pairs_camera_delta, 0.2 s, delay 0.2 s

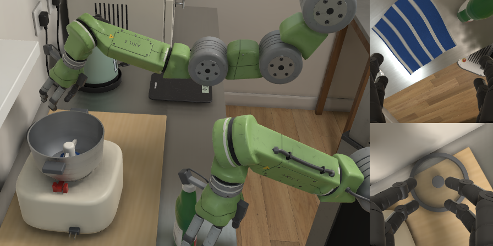R -358 -69 1289, -47 60 65, 45 -47 76, 38, tips 19 -27 147, 18 27 147, -18 27 147, -18 -27 147. L 48 228 894, -15 79 60, 56 -43 71, 126, tips 18 74 147, 18 -74 147, -18 -74 147, -18 74 147. Base. Camera 925, 6 -79 -62

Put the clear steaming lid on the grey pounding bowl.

R: position x=-7 y=+45 z=+48 rotation rx=+2.1 ry=+2.8 rz=-3.0 grip=+1 thumb thumb_x=+0 thumb_y=+0 thumb_z=+0 index index_x=+0 index_y=+0 index_z=+0 middle middle_x=+0 middle_y=+0 middle_z=+0 ring ring_x=+0 ring_y=+0 ring_z=+0 | L: position x=+0 y=+0 z=+0 rotation rx=+0.0 ry=+0.0 rz=-0.1 | base forward=+0 left=+0 turn_left=+0.0
